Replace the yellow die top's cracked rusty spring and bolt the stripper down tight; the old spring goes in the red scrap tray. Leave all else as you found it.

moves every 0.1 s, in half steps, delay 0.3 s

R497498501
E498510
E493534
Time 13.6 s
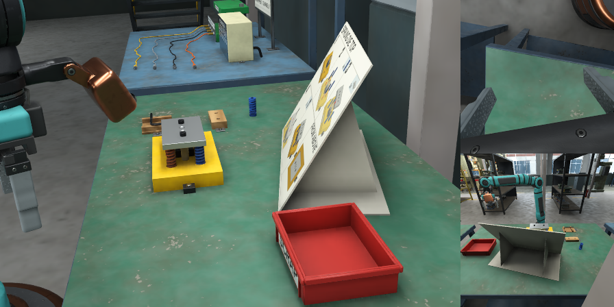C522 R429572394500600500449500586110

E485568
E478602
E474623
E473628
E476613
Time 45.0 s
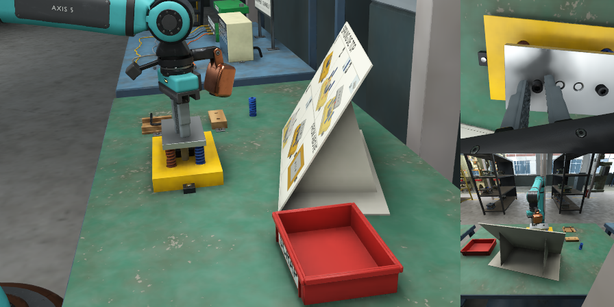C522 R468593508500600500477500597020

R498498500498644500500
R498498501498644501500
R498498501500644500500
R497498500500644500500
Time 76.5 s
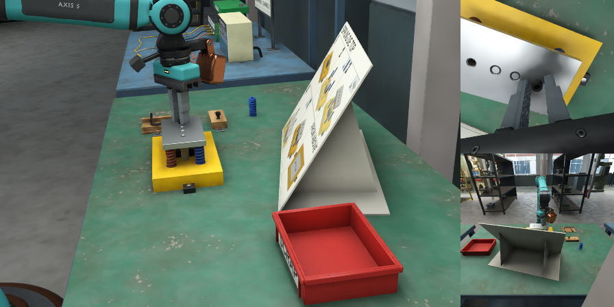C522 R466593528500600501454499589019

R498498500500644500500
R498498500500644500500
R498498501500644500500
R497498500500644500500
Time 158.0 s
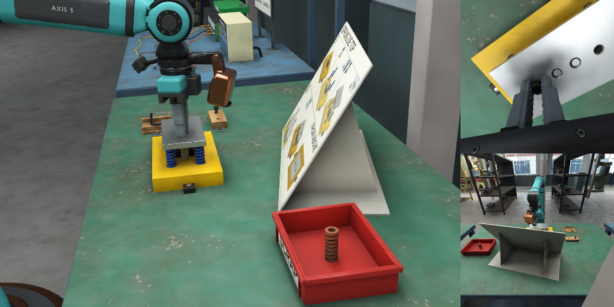C522 R468593508500600500541500591012

R500500497498638499500
R499500497500638500500
R499500498500638500500
R498500498500638500500
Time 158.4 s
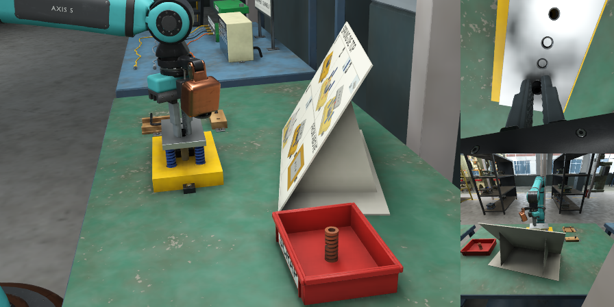C522 R468593509500600500594500535012

R498500498500638502500
R497500499501638502500
R499500498501638502500
R499500499499630501500
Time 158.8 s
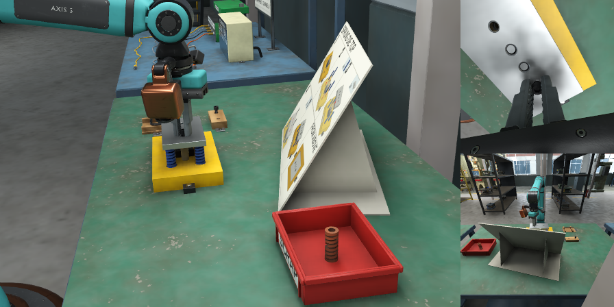C522 R468593509501600500591499458012

R497500498499594502500
hold
hold
R498500500500504500500
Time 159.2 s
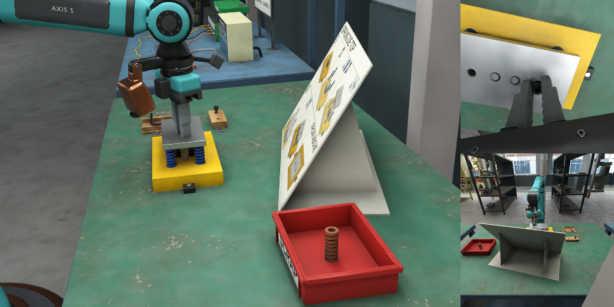C522 R469593508500600500536500407012

hold
hold
R496500499500454500510
R496500499500408500507
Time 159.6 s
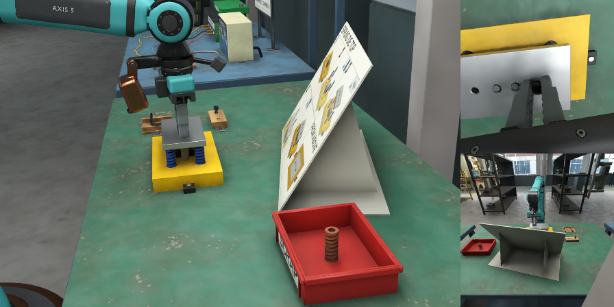C522 R469593508500600500523500403012

R496500499500368500500
R498498499500358500500
R499498502500356500500
R499498501500356500500
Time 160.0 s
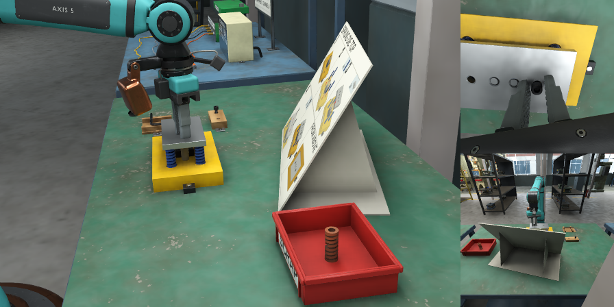C522 R468593508500600500559500419019

R498498501499356498500
R498498501499356498500
R496498500500356498500
R496496502500356500500
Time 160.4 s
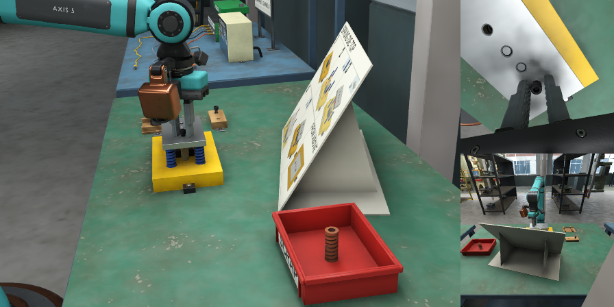C522 R469593508500600500599500489019

R496496499500356500500
R498496499500356500500
R497498500500356500500
R498498501500356500500
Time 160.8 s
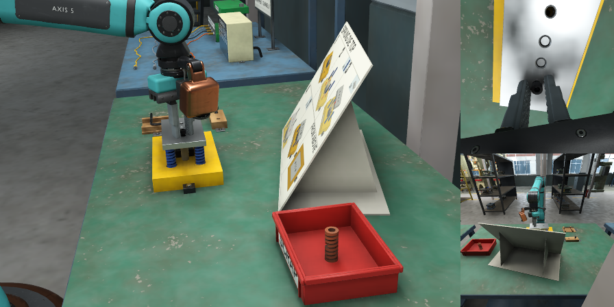C522 R468593508500600500575500566019

R498498501500356500500
R498496500500356500500
R498496500502356500500
R496496499502356500500
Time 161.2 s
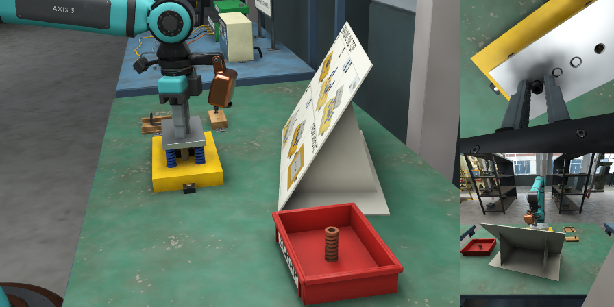C522 R469593508500600500502500600019

R498496499500356500500
R497496500500356500500
R499496501500356500500
R498498501500356500500
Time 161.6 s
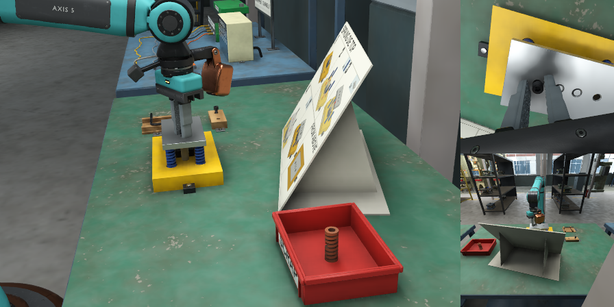C522 R468593508500600500427500568019

R498498501500356500500
R498498500500356500500
R496496500500356500500
R498496499500356500500
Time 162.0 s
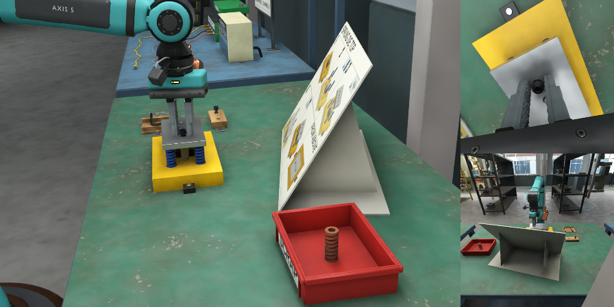C522 R469593508500600500400500492019

R497496501500356500500
R497498500499362502500
R498498501498402501500
R498498501498446501500
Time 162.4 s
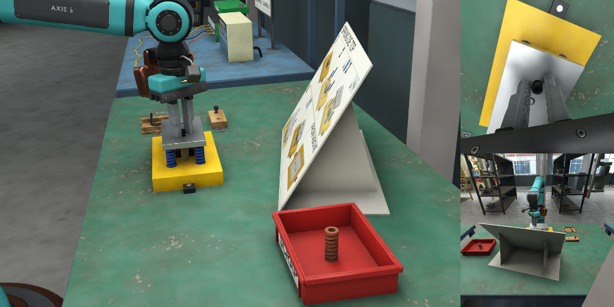C522 R469593508501600500439501421019

hold
hold
hold
hold
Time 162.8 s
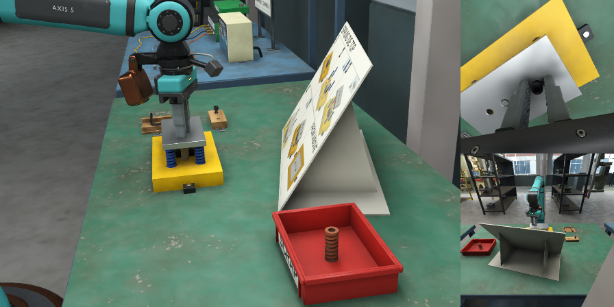C522 R469593508500600500478500402019

R496498501500548500481
R496498501502594500500
R496498501502632499500
R497498499502642499500
R497498500500644500500
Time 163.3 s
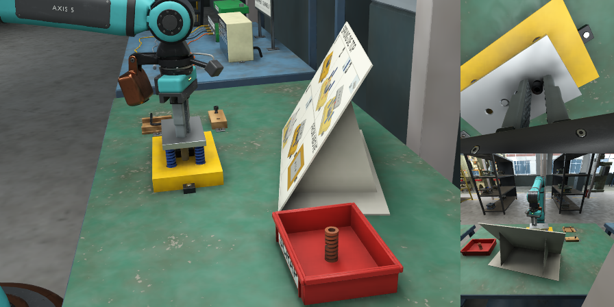C522 R469593508500600500467500406013

R497498500500644500500
R497498501500644500500
R497498501501644498500
R498498502500644498500
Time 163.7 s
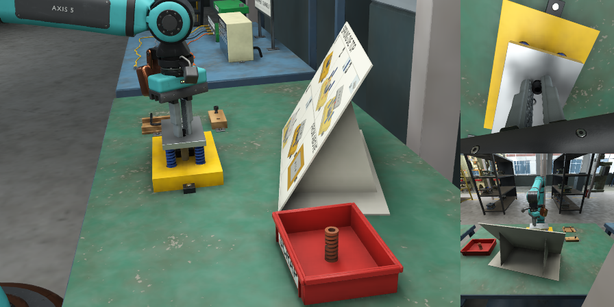C522 R468593508500600500409500459012

R498498500500644498500
R498498501500644500500
R500498500500644500500
R500498500499644498500
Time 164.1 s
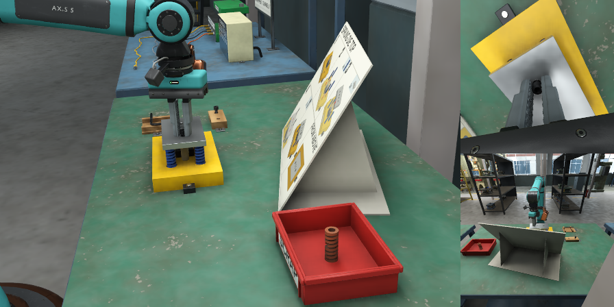C522 R468593508500600500408500540012

R500498500498644499500
R500498500499644497500
R500498500499644498500
R500498500498644498500
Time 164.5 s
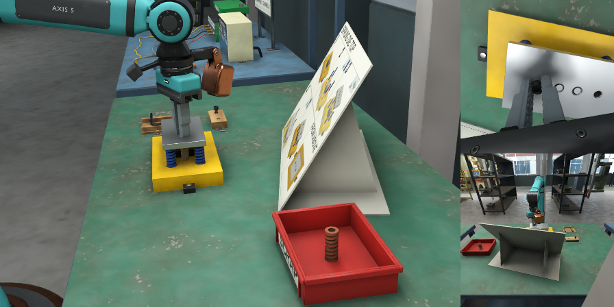C522 R468593508499600500467500595012

R500498500500644500500
R499498498500644500500
R499498498500644500500
R499498499499644499500
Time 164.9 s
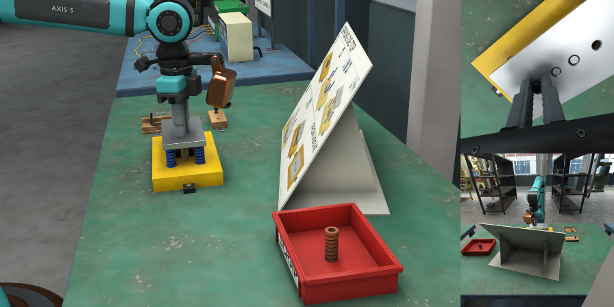C522 R468593508500600500548500588012

R498498499498644499500
R498498499498644499500
R498498498500644500500
R498498498500644500500
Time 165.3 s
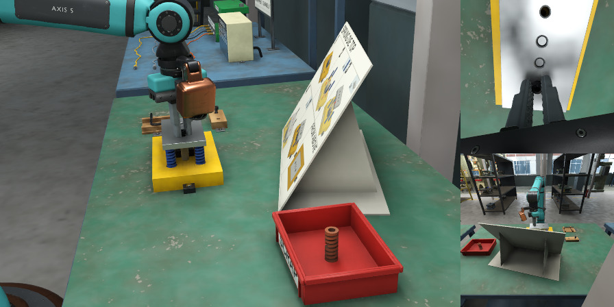C522 R468593508500600500597500524012

R498498499501644502500
R499498498501644502500
R499498498500636500500
R498498499500598500500
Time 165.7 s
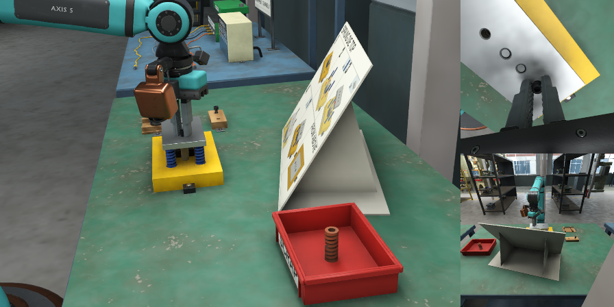C522 R468593508501600500583499444012

hold
R498498499500518500500
hold
hold
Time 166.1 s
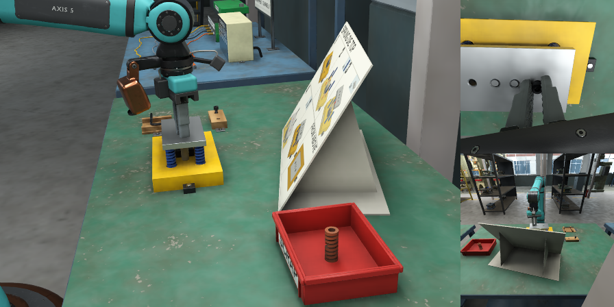C522 R468593508500600500527500404012

hold
R498498500500454500510
R498498500500406500507
R498498499500368500500
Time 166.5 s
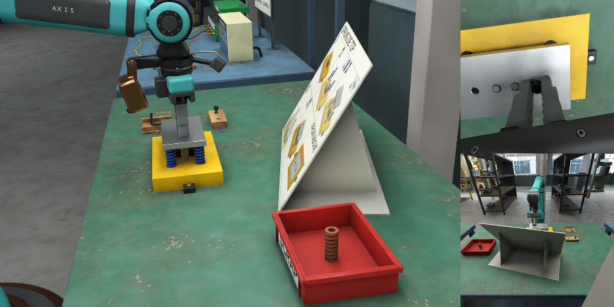C522 R468593508500600500523500403012

R498496499500358500500
R497496500500356500500
R497496500499356499500
R497498502499356498500
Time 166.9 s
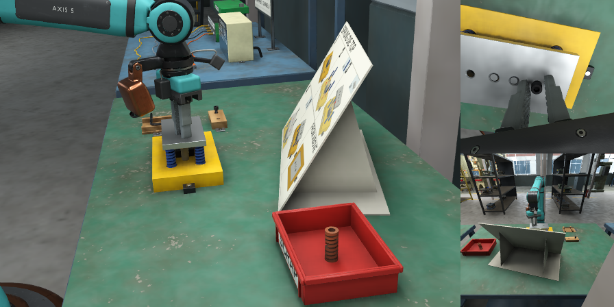C522 R469593508500600500567500426019

R496498501499356498500
R498498500500356500500
R498496500500356500500
R498496499500356500500
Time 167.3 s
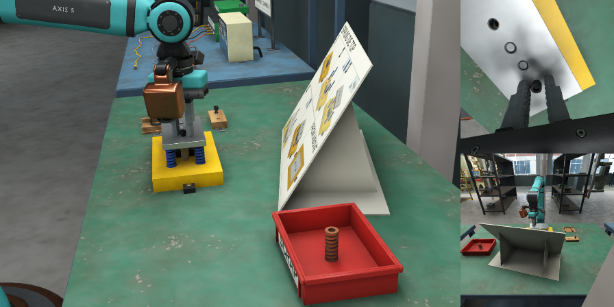C522 R468593508500600500600500499019

R497496501500356500500
R497498500500356500500
R498498501500356500500
R498498501502356499500
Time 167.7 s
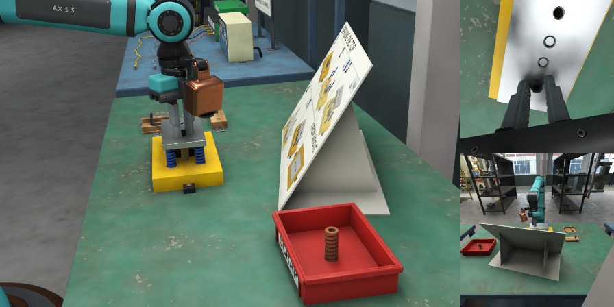C522 R469593508500600500568500574019

R498496500502356500500
R496496500500356500500
R496498499500356500500
R497498501500356500500
